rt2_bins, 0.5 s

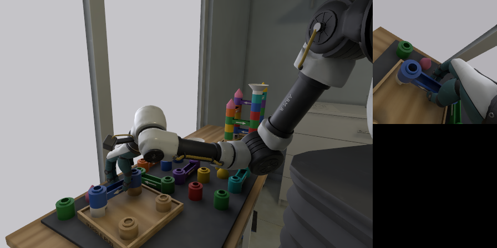R 438 -431 76, 2 0 -100, 62 -79 1, 27, tips 15 26 124, 24 68 125, 6 68 125, -10 43 56, -22 42 51. Base. Camera 414 146 410, -27 -92 -27, -96 27 2

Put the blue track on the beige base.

0 128 128 128 128 128 128 103 128 115 128 128 141 128 128 141 128 128 127 133 128 126 132 128 128 128
